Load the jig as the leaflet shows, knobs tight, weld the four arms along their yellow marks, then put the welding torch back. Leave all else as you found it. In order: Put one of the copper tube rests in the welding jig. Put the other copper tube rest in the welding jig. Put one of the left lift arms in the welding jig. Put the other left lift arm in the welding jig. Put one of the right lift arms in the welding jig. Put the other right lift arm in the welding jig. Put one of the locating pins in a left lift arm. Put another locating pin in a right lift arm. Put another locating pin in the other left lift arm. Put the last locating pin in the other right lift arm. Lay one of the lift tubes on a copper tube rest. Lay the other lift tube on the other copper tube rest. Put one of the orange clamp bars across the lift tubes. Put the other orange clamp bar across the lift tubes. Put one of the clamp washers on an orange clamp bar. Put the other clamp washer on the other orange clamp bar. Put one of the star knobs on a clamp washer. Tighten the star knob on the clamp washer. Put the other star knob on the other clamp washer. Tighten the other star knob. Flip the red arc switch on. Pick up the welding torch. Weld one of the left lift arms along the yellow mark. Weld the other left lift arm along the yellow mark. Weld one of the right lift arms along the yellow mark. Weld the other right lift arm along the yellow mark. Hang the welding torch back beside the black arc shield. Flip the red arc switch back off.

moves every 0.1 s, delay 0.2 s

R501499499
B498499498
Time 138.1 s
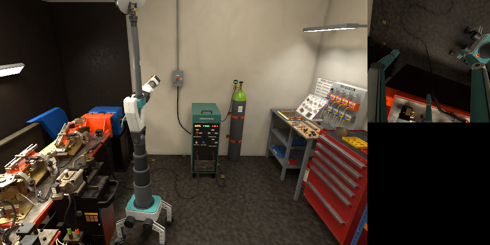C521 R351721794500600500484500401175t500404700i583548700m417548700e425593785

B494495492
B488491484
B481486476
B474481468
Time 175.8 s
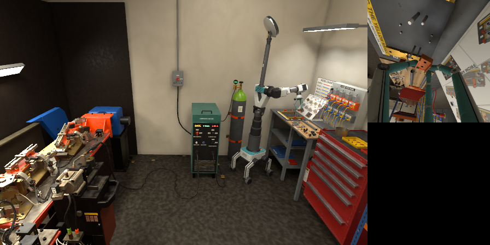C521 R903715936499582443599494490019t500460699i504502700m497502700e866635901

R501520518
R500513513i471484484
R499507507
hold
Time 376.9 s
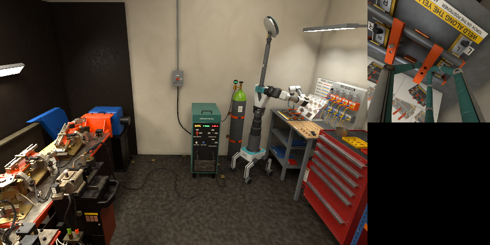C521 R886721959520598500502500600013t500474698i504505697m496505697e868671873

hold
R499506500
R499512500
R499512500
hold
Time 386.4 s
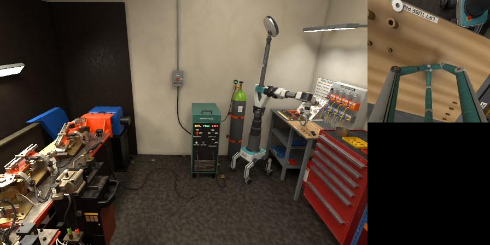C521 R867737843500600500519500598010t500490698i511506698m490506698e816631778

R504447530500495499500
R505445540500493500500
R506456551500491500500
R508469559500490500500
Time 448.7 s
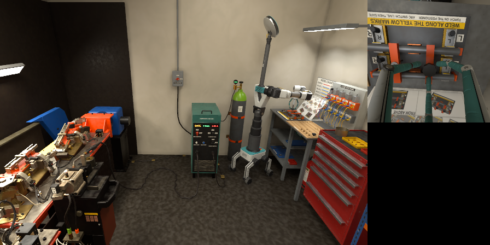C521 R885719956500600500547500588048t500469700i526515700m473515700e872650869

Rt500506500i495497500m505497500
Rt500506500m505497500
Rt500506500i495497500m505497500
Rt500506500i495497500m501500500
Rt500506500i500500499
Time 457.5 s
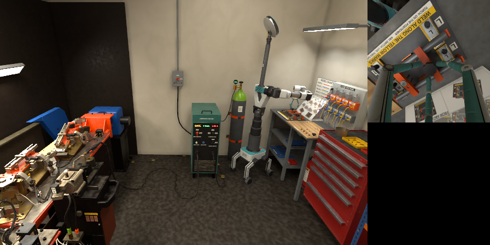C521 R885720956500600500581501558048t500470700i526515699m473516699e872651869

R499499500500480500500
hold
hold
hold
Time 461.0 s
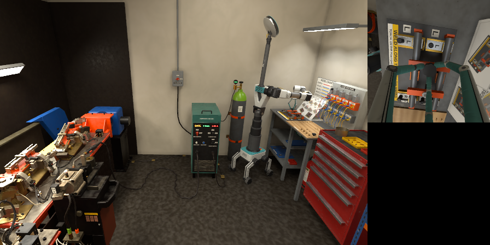C521 R885720957499600500591501458031t500481698i521511699m480512699e872653868

R499498497499572500500
R499497497499575500500
R498497497499572500500
R498497496500553500500
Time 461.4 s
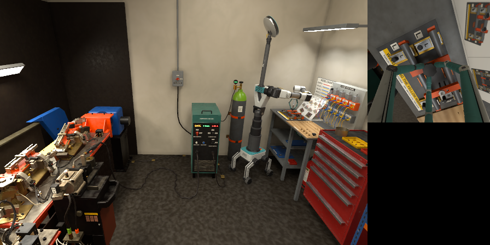C521 R886720957500600501540501408031t500480698i521511699m480512699e872654868

R497497496500530500500
hold
Ri452481477m543476478
hold
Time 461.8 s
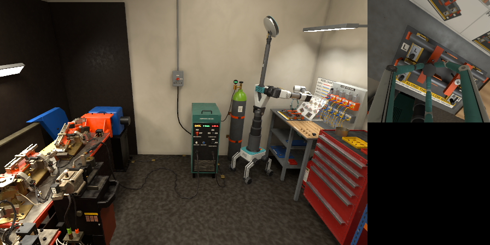C521 R886720957500600501495501400031t500480698i521510699m480511699e872655868

hold
R497497497499523501500
R497497497499546501500
R497497497500565501500
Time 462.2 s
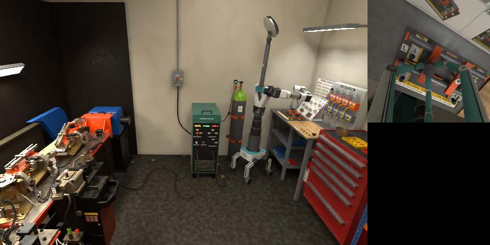C521 R886720957500600501494501400031t500480698i521510699m480511699e872655868

R496497497500572500500
R496497497500575500500
R496497497499572500500
R495497497499553501500i451483477
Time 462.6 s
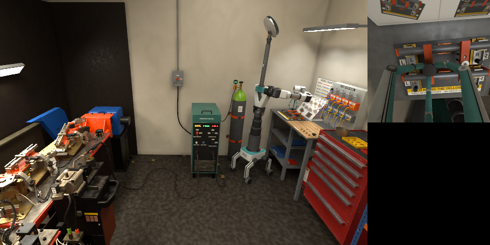C521 R886720957500600501426501433031t500479698i521510699m480511699e871657868

R495497498499531501500
hold
R495497498
R495497498500501500500i451485476m542472477
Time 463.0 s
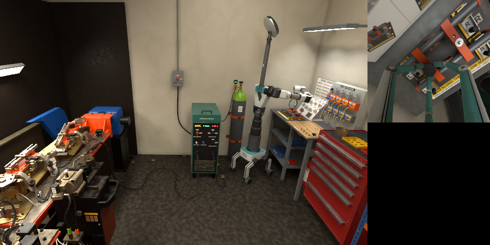C521 R886720957500600500404500471031t500480698i521509699m480513699e871657869

hold
hold
Ri451486477m542471477
R495497499499513500500
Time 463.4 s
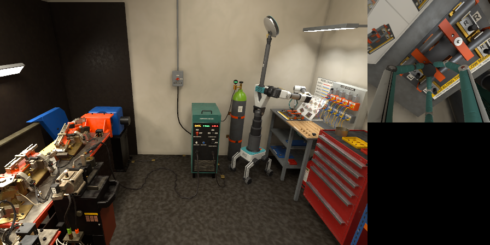C521 R886720957501600501404501473031t500480698i520509698m480513699e871658869

R495497499500535500500
R495497499500556500500i450487476
R495497499500568501500
R495497499500574501500t501534487i448490477m540467477
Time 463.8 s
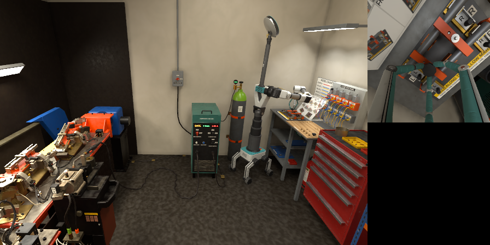C521 R886720957501600501400501500031t500480698i521507698m481515699e871658869

R495497500500575501500t501534487i448494477m538463477
R495497500500564500500t501533487i447496477m536460477
R495497501500542500500t501533487i447498476m535458476
Rt501533487i448500477m534455476
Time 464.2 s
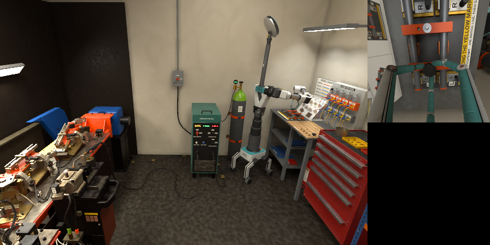C521 R886720956500600500429500570031t500481698i520503698m483520699e871661869

Rt501533487i449504478m532451475
Rt501533487i449507479m530449475
Rt501533487m529447475
Rt501525491i460502485m526458482
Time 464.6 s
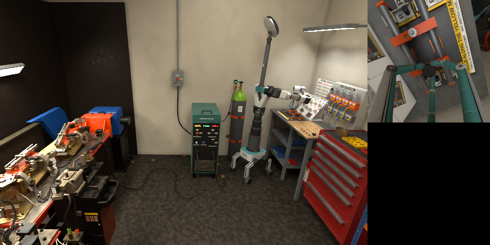C521 R886720956501600500442501582030t500481698i519500697m485522698e870661869

Rt500509498i488499497m510488497
Rt500499500i501500500m500501500
Rt500499500i501501500m499501500
R497497501500501501500t500499500i500503500m497500500
Rt500499500i500503500m497500500
Rt500496499i504506500m494501500
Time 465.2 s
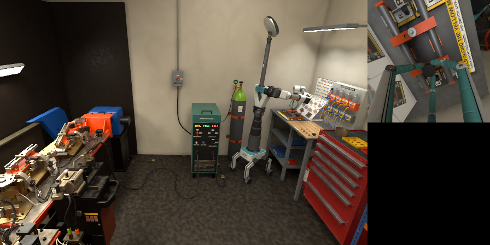C521 R886720956501600500443500582036t500477699i522500698m485523699e870661870

Rt500494500i506511501m493497501
Rt500494501i504510502m494494501
Rt500497501i501507501m496494500
Rm498496500
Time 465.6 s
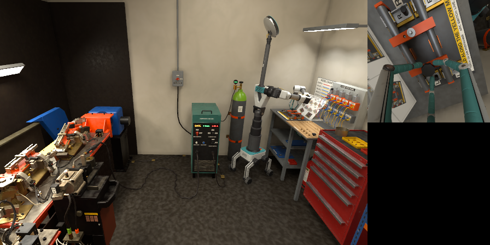C521 R885720956500600500443500582046t500471698i527510699m477521699e870661870

Ri499502500
Ri500501500m499499500
hold
hold
hold
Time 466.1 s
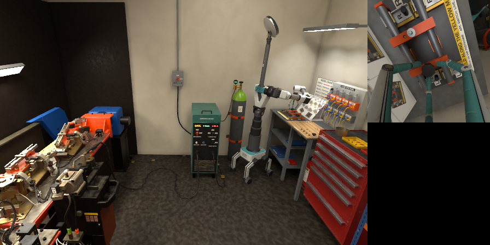C521 R885720956500600500443500582048t500470699i526515699m474515699e870661870

R499499501
R499500501
R499501501
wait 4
R498484492t500499500i501501500m499500500
R496472482500499499500e504484484
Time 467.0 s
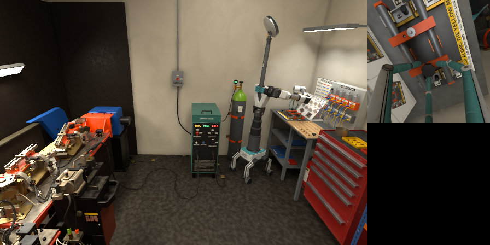C521 R885720956500600500443500582048t500470699i526515699m474515699e870661870

R494471463500496499500e504480464
R490481446500494500500
R489492434500492500500
R489497429499491501500
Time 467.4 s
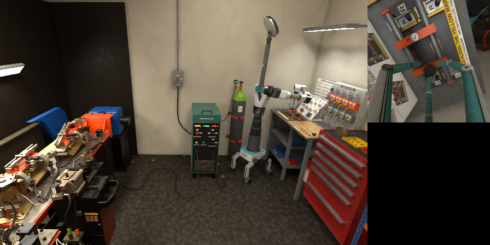C521 R885714952501600500442500582050t500469699i527516699m473516699e871658865

R488499428499490501500
R488499429499490501500
R488498429499490500500
R488498429499491500500
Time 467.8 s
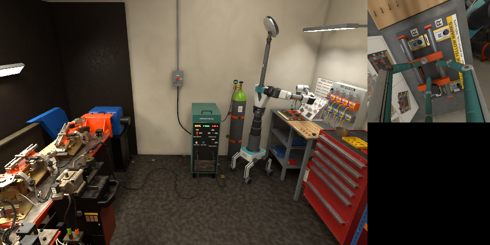C521 R882713927501600500434500575050t500469699i527516699m473516699e868656838

R488499428499491500500
R488499428499491501500
R488499428499490501500
R488499429500490501500
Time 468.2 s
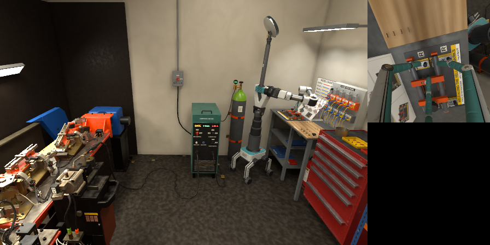C521 R879713907501600500427501569050t500469699i527516699m473516699e861655821

R488498429500490500500
R488498428500491500500
R488498428499491500500
R488499428499491500500
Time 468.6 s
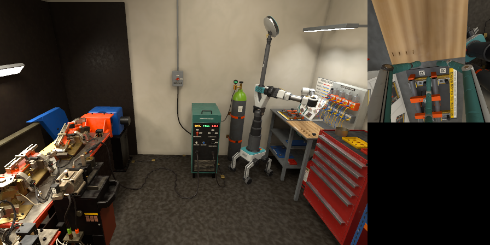C521 R875713881501600501420500559050t500469699i527516699m473516699e843648795

R488499429499490500500
R488498429499490500500
R488498429500490501500
R488498428500491500500
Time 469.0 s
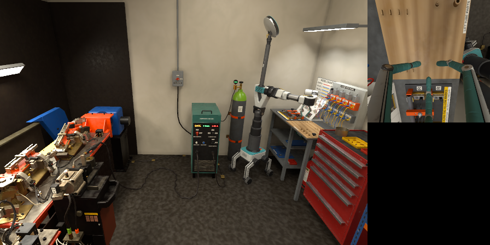C521 R871713858501600500414501551050t500469699i527516699m473516699e822639780

R488499428500491500500e433471478
R488498428499491500500e437475483
R488498428499491500500e441479488
R489499428499491500500e446482492
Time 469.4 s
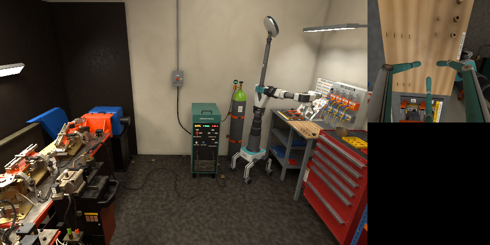C521 R868713835500600500409500541050t500469699i527516699m473516699e801630773

R488499428500490500500e450485495
R488498428500490500500e455489497
R488498428500490500500e459492498
R489499429500491500500e465495499
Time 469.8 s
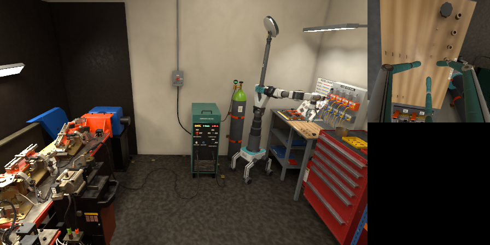C521 R865713812500600500405500532050t500469699i527516699m473516699e785624770

R489502430499492500500e472497500
R489508433499493500500e478501500
R490521439e486506499
R491532448
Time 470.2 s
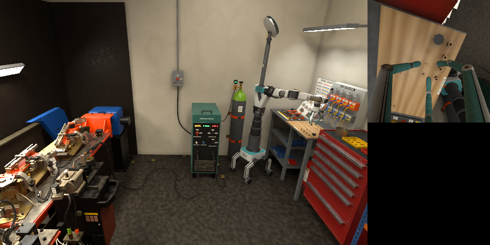C521 R861713789500600501403500522050t500469699i527516699m473516699e774623770

R494529465
hold
R499506494
hold
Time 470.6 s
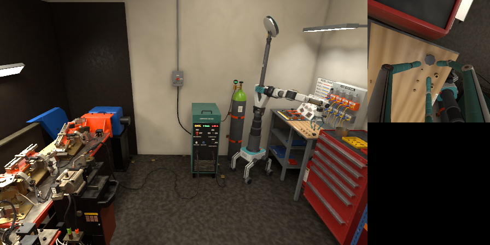C521 R859722773500600501402500519050t500469699i527516699m473516699e772625770

hold
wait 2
R500498502
R501498503
hold
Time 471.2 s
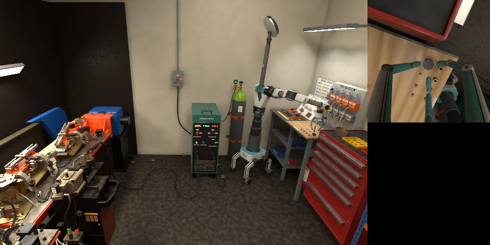C521 R859723772500600500402500519050t500469699i527516699m473516699e772624770

hold
hold
hold
R500514501
R500527501
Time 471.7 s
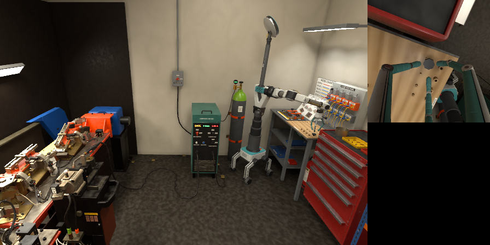C521 R859723772500600500402500519050t500469699i527516699m473516699e772624770

R500533500
R499529500
R499518501500499499500
hold
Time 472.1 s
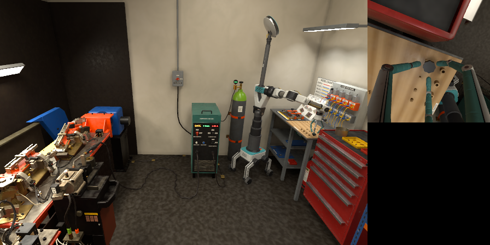C521 R859731772500600500402500519050t500469699i527516699m473516699e775626770

hold
R499499501500500500500
Re502506499
hold
hold
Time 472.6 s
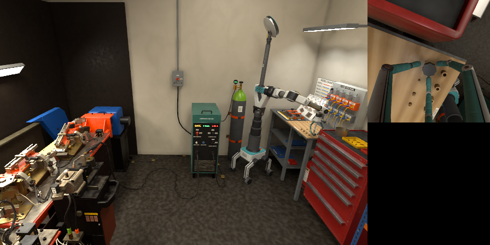C521 R859734772501600500402501519050t500469699i527516699m473516699e775627770

hold
hold
Rt500504500i496498500m504498500
hold
Rt500504500i496498500m504498500
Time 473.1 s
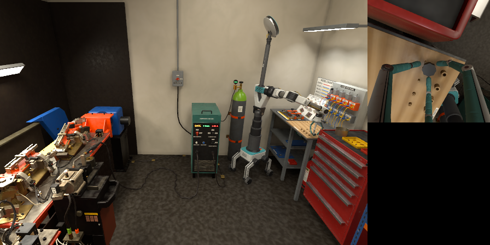C521 R859734772500600500402500519050t500469699i527516699m473516699e775627770

Rt500504500i496498500m504498500
Rt500504500i496498500m504498500
Rt500504500i496498500m504498500
Rt500500501i499499500m501499500
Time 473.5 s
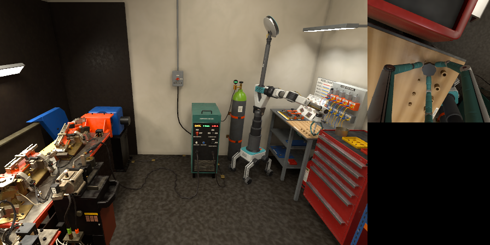C521 R859734772500600500402500519037t500475699i522513699m478513699e775627770

Rt500512496i483490494m517490494
Rt500526490i467481485m533481485
Rt500535485i457475477m543475477
Rt500533487
